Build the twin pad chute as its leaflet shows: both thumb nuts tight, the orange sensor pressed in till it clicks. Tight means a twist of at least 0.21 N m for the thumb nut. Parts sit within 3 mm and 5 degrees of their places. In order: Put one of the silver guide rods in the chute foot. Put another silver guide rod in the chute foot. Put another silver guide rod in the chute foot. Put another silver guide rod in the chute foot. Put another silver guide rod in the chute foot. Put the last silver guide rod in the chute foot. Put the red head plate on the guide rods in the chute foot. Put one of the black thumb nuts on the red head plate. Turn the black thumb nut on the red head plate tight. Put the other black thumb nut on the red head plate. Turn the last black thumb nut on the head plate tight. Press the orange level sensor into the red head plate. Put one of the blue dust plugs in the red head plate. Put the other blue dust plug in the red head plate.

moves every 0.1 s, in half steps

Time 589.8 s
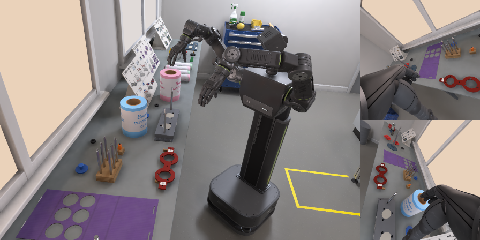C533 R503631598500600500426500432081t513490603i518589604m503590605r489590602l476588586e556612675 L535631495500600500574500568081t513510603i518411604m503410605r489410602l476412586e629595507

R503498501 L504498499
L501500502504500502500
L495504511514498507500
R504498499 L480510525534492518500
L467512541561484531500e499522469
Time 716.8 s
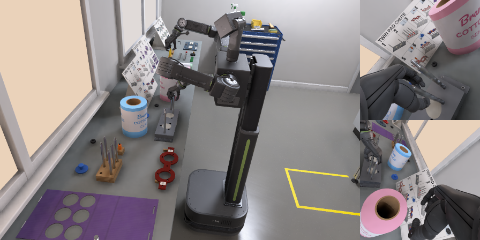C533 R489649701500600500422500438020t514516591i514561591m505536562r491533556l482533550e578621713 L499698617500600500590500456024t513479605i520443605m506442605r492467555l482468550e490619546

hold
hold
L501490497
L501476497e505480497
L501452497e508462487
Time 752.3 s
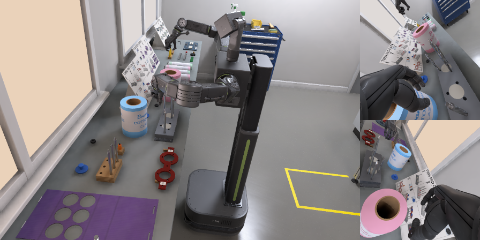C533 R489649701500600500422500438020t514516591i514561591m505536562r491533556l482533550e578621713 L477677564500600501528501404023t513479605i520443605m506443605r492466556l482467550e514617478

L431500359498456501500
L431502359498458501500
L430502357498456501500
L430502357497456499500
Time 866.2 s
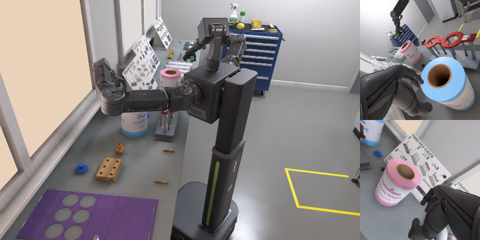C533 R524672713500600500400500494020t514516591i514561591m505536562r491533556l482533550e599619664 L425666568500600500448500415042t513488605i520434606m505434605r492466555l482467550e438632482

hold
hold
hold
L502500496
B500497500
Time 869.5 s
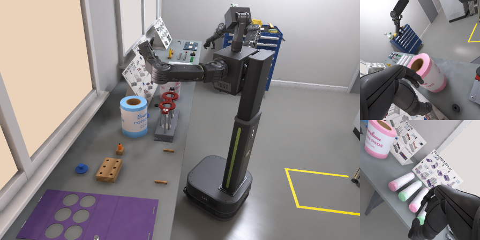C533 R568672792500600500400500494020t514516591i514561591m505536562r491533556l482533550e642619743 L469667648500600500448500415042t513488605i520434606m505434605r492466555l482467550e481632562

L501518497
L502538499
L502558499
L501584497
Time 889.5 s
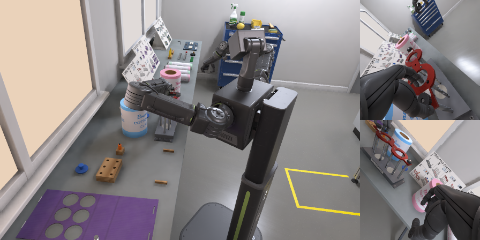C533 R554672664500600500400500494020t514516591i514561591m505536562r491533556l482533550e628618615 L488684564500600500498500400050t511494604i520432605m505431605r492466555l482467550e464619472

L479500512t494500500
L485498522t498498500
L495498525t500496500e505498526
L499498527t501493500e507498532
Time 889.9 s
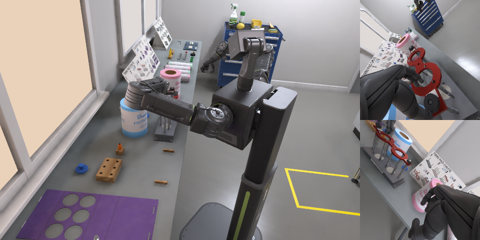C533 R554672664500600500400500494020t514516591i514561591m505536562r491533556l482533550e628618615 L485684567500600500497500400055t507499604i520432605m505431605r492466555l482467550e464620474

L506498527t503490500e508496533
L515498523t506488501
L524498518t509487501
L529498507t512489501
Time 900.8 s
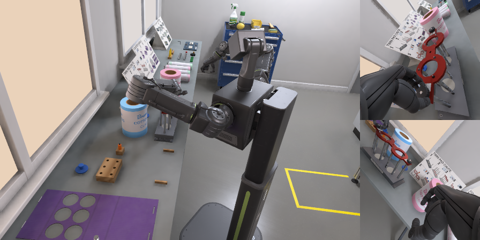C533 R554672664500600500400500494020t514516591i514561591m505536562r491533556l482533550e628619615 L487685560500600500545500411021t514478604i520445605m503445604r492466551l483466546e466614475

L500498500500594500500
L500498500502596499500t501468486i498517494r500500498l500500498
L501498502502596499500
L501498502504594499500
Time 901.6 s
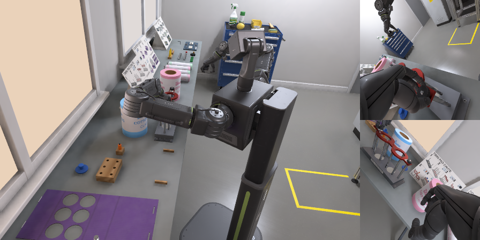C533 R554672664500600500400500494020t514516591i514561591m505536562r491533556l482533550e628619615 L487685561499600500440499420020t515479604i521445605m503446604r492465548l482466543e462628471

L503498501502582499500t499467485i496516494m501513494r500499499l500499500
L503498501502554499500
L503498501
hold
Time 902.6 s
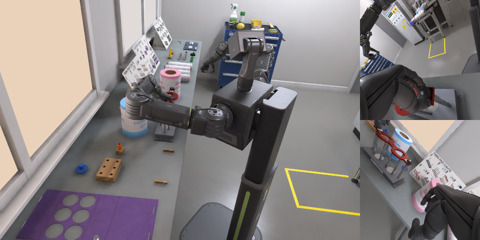C533 R554672664500600500400500494020t514516591i514561591m505536562r491533556l482533550e628619615 L488685561500600501415500448024t514482605i520444605m504445605r492464547l482465543e463633477

Lt499500499i500497500m500498500
Lt499501499i500497500m500497500
Lt499503499i500496500m500495500r500501502l500500501
Lt499502500m501495500r500501505l500502504
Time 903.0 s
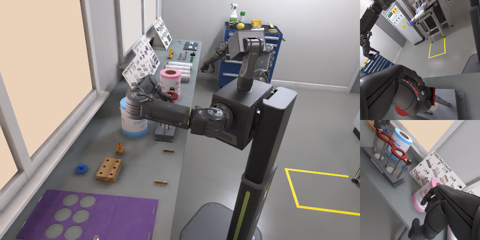C533 R554672664500600500400500494020t514516591i514561591m505536562r491533556l482533550e628619615 L488685561500600501415500448030t513484604i520441605m504442605r492465547l482465543e463633477

L501498497500492500500r500501505l500501503
L501498497500476500500t499499500i500499500r500501503l501502504
L499500496500452500500t500499500r500500502l501501503
L498500494500424500500r500500502l501501503e498460461
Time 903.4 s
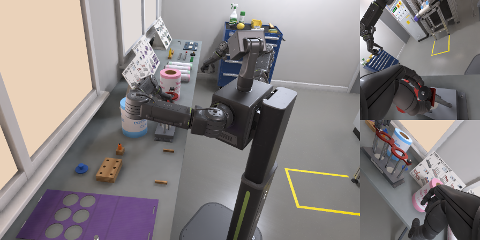C533 R554672664500600500400500494020t514516591i514561591m505536562r491533556l482533550e628619615 L488685561500600500422500437033t513484604i520439605m505439605r492466552l482467548e463632475

L499498496500402500500
L501498494502392499500r500500502
L503498493502390499500l500500501
L503498493502392499500e519428504
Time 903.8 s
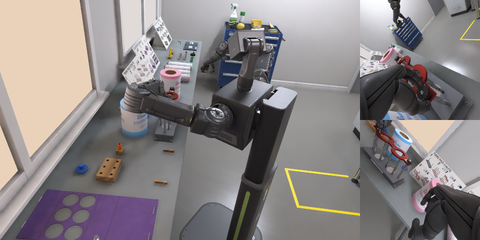C533 R554672664500600500400500494020t514516591i514561591m505536562r491533556l482533550e628619615 L487685561499600499471499404033t513484604i520438605m505439605r492466555l482467550e464619470

L502496496502392499500
L501496497503388501500
L499496498504390502500
L497496499504406502500
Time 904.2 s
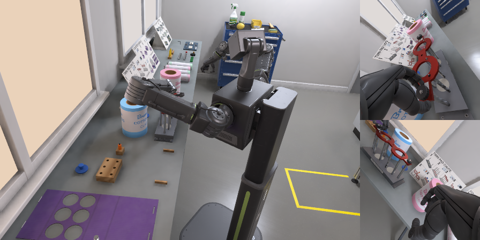C533 R554672664500600500400500494020t514516591i514561591m505536562r491533556l482533550e628618615 L488685560500600499535499406033t513484604i520438605m505438605r492466555l482467550e466614473

L500496500504430502500t500497500i500502500m500502500e510496544
L499498498501460502500t500492500i500508500m500508500
Lt500489500i500510500m500510500
L499500496500494500500t500496500i500501500m500501500
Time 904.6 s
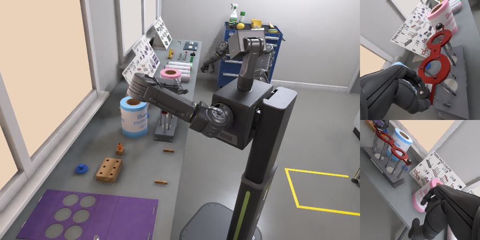C533 R554672664500600500400500494020t514516591i514561591m505536562r491533556l482533550e628618615 L487685560500600500561500421024t513481604i520444605m505444605r492466555l482467550e467613479

Lt501485496i499504498m500503498r500500499l500500498
Lt503473490i498510496m499510495r500500497
L499500498500506500500t503468486i498514495m499514493l501500498
L499498498500532500500t503470487l501500498
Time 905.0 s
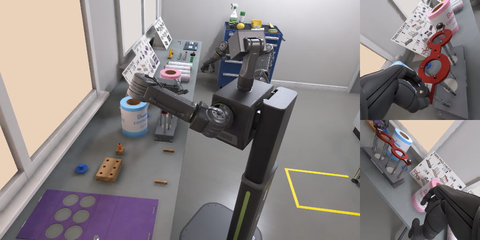C533 R554672664500600500400500494020t514516591i514561591m505536562r491533556l482533550e628618615 L488685560500600501561500421022t514478604i519443605m504444604r492466553l482467548e467613479

L497498499500560500500t503468486i498517494m500516493r500500498
L497498499500580500500t502468486r499500498l500500498e491502458
L498498501501580502500m500515494r499500498l500500498
L500498500503556501500
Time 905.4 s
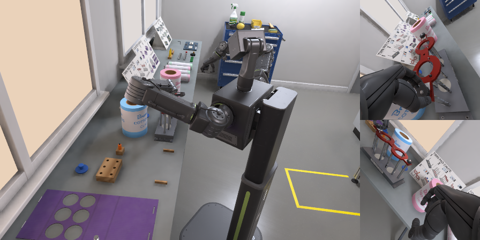C533 R554672664500600500400500494020t514516591i514561591m505536562r491533556l482533550e628618615 L487685560500600499527499404021t517478604i519444605m504446604r492466551l483467546e466614473

L500498500503530501500t497467485m500513495r500499498l500500498
hold
hold
Lt496467485m501513494r500499498l500499499
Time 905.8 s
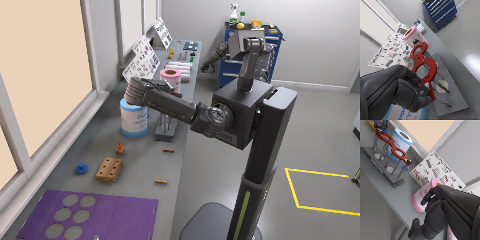C533 R554672664500600500400500494020t514516591i514561591m505536562r491533556l482533550e628618615 L487685560500600500515500401021t517478604i518444605m503446604r492465549l482467544e466614471

hold
L500500500500514500500t495467485
L501500502500536500500
L499500503500554500500
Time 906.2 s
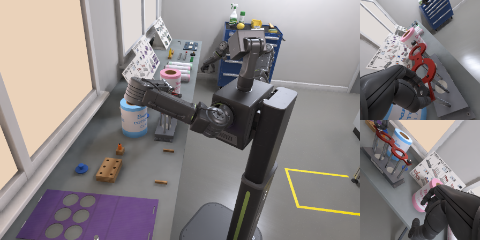C533 R554672664500600500400500494020t514516591i514561591m505536562r491533556l482533550e628618615 L488685560500600500507500400021t516478604i518444605m504446604r492464547l482466543e466614471

L499498506500564500500
L500498507503568501500t496467484i499516495r500499499l500499499
L501498509503568501500
L501498509503556498500
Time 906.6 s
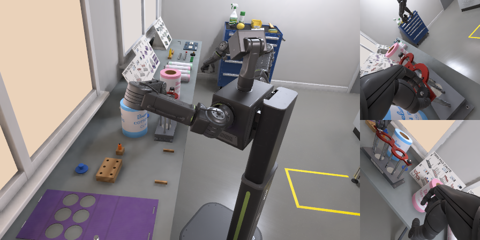C533 R554672664500600500400500494020t514516591i514561591m505536562r491533556l482533550e627618615 L488685561499600499470499405021t513480604i519446605m504447604r492464547l482465543e464619470

L502498506t497464484i499513495m500511495
hold
hold
hold
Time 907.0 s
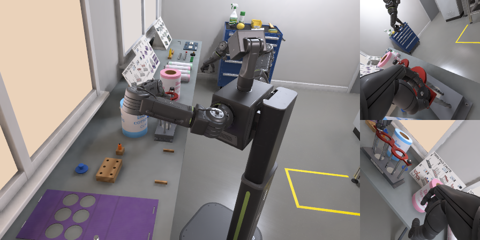C533 R554672664500600500400500494020t514516591i514561591m505536562r491533556l482533550e627618615 L488685561501600500457500410021t509480604i519447604m505448604r492464547l482465542e463623470

hold
Lt501474491i499508497m500507497
L501498504501502502500t500492498i500502499m500502499
Lt500501500i500499500m500499500
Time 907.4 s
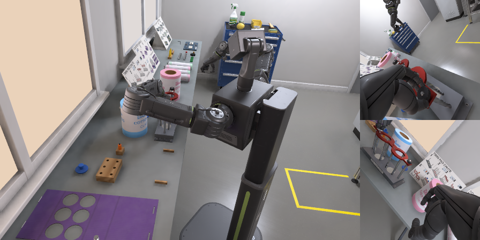C533 R554672664500600500400500494020t514516591i514561591m505536562r491533556l482533550e627618615 L488685561501600500457500410021t509481604i520446604m505448604r492464547l482465542e463623470

Lt500501500i500499500
L501498502t499500500i500498500m500497500
Lt499500499i500497500m500497500
Lt500503500i500493501m500493501r500500501l500500501
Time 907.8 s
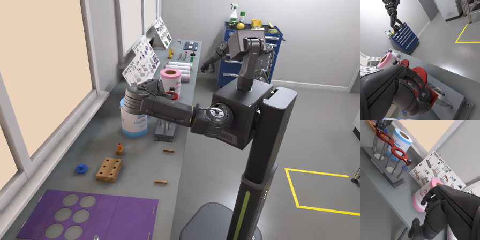C533 R554672664500600500400500494020t514516591i514561591m505536562r491533556l482533550e628618615 L488685562500600500456500410028t510486604i520445604m505445604r492464547l482465542e463623471

Lt501503500i500492501m500491501r500501503l501501504
Lt503501500r500503504l500501503
Li500496500r500501504l501501505
Lt502498500m501498500
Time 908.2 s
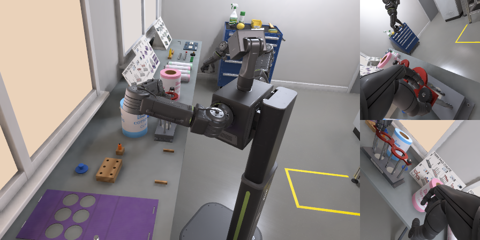C533 R554672664500600500400500494020t514516591i514561591m505536562r491533556l482533550e628618615 L488685562500600500456500410038t512488604i520437605m505437605r492466551l482466546e463623471

Lr500500502l501501503
Lr500500502l500501502
Ll500500502
Lr500500502
hold
Lr500501502
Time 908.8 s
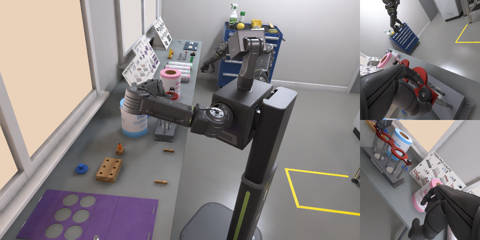C533 R554672664500600500400500494020t514516591i514561591m505536562r491533556l482533550e628618615 L488685562500600500456500410038t512487604i520436605m506436605r492466554l482467550e463623471

L501498497500490500500t500498500
L499498496500476500500t501489499i500504500m500504500r500500499l500500499e507470500
L500498493500452500500t502478496i499510499m499509498r500500498l500500498
L501500490500426500500t503469490i499514497m499514496r500500497e519434504
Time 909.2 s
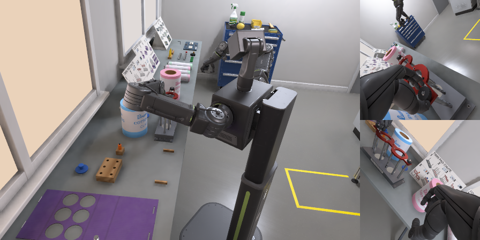C533 R554672664500600500400500494020t514516591i514561591m505536562r491533556l482533550e628619615 L487685561500600500473500404027t511481604i519442605m505442604r492466554l482467549e464619470

L503498491500420500500t501501500i501498500m500498500r500500501l500500501e515452505
L505496497502430499500t503503501i501497501m500496502
L504496499503452501500t505496500i500503500m500500501l500500501
Lt504479494i499510498m500510498r500500499l501500498
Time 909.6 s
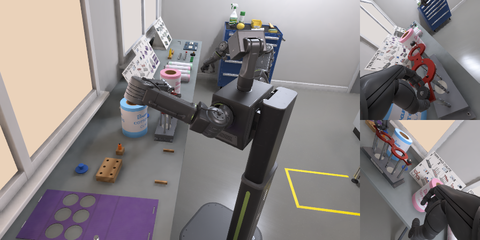C533 R554672664500600500400500494020t514516591i514561591m505536562r491533556l482533550e628619615 L487685561500600500511500401026t511481604i520442605m505442604r492466555l482467550e466613471

Lt505466487i498516496m500516495r500500497
L501498497t505466485i498514495m500513494
Lt506466485i498516495m499514494r500500498l500500498
Lr500500498l500500498
L503498501500514500500r500500498
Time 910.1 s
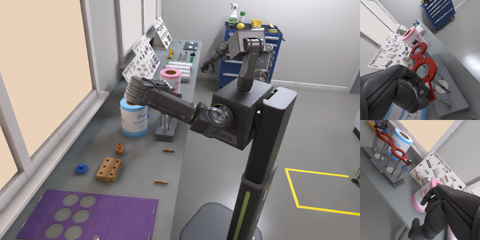C533 R554672664500600500400500494020t514516591i514561591m505536562r491533556l482533550e628619615 L487685560500600500513500401020t510478604i520444605m504446604r492466552l482467547e466613471

L501498502500538500500r500500498l500500498
L502498503500558500500
L502498503500568500500i498516494r500500498l500499498
L503498505500570500500
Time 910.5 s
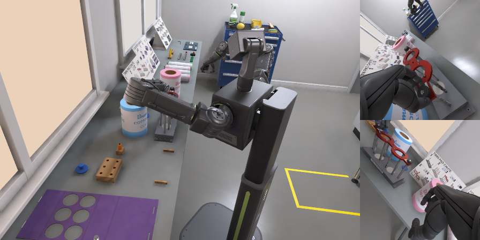C533 R554672664500600500400500494020t514516591i514561591m505536562r491533556l482533550e628619615 L487685561500600499486499401020t514479604i519444605m504447604r492466550l482467545e465614470

L506498506502572499500
L506498506502572499500t500465484m501510495r500499499l500499499
L509498506503574498500
L511498505503560498500t497465484m501508496l500499499
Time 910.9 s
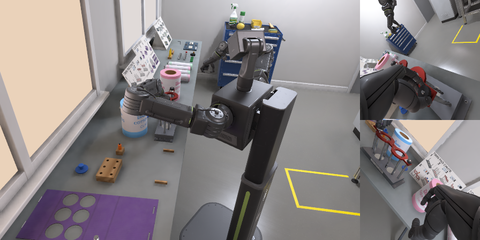C533 R553672664500600500400500494020t514516591i514561591m505536562r491533556l482533550e628619615 L487685561499600499448499415020t517479605i520445605m505449603r492466548l482465543e463625471

hold
Lt496464484i498515495m500508497r499499499
hold
Lt495464484
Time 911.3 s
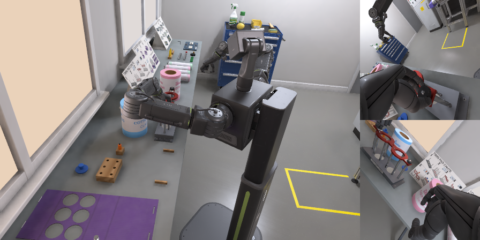C533 R553672664500600500400500494020t514516591i514561591m505536562r491533556l482533550e628619615 L487685561500600500436500424020t516480605i520445605m505448604r491465547l482465543e462629473

hold
Lt498474491i499510497m500506497r500499500
Lt500492498i500503499m500502499r500499500
Lt502500500i500499500m500499500r500501500
